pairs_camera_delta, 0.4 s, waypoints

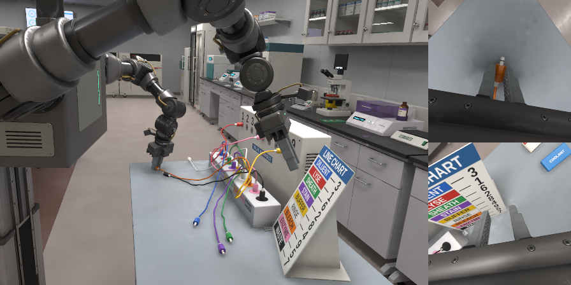R 176 43 761, 41 90 11, -26 23 -94, 32. L -257 106 1516, -28 86 43, 65 -16 74, 15. Base. Camera 519, 5 -97 -25

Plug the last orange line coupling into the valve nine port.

R: position x=+0 y=+0 z=+0 | L: position x=+20 y=-28 z=-31 rotation rx=-1.4 ry=+3.7 rz=+0.4 grip=-15 | base forward=+0 left=+0 turn_left=+0.0
